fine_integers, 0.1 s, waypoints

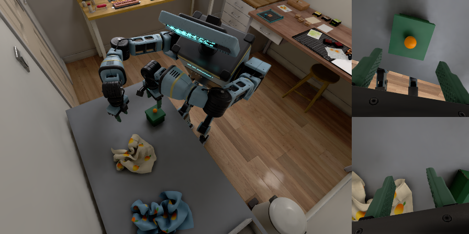R 606 -184 131, 0 0 -100, -98 -22 0, 47. L 451 -93 185, 0 0 -100, -23 -97 0, 80. Base. Camera 861 331 930, -45 -31 -84, -62 79 5
60648,-18432,13089,-24502,19653,2,4677,45094,-9311,18500,31197,-3695,12,8016,0,0,0

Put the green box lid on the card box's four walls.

60614,-18437,13141,-24499,19650,-2,4677,45105,-9283,18772,31204,-3691,140,8016,-3,-10,-6
